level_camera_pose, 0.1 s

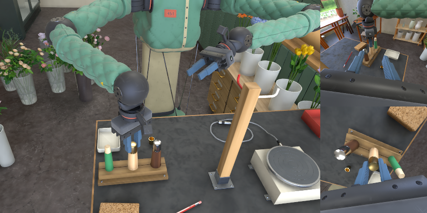R -49 567 534, 1 100 0, -72 1 -70, 25. L 142 412 716, -74 35 -58, -52 27 81, 46. Camera 696, 4 61 79, 100 -6 0
R488642383501600500428501430025 L535603429426535442448527581046

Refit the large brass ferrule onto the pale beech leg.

R488645383501600500428501430000
